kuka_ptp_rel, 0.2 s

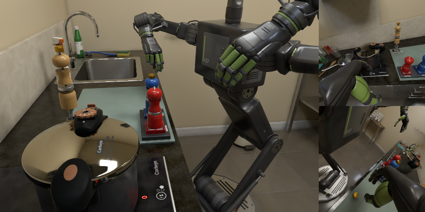R joints 107 77 -92 135 124 -66 -30, 277 -181 154, -5 0 -100, 6 100 0, 35, tips 15 21 125, 23 71 125, 6 72 126, -10 40 66, -22 39 60. L joints 71 101 -33 115 115 -80 30, 334 369 299, 1 -38 -92, -100 0 -1, 70, tips 15 -4 124, 21 -89 125, 4 -89 125, -13 -90 122, -27 -92 108. Torso joints 430. Base. Camera 747 791 487, -40 -80 -44, -89 45 0

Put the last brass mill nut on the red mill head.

R: PTP_REL {A1 -5.74, A2 1.40, A3 -2.99, A4 1.94, A5 -5.87, A6 3.57, A7 -6.55}
R: GRIP(35.5)
L: GRIP(70.8)
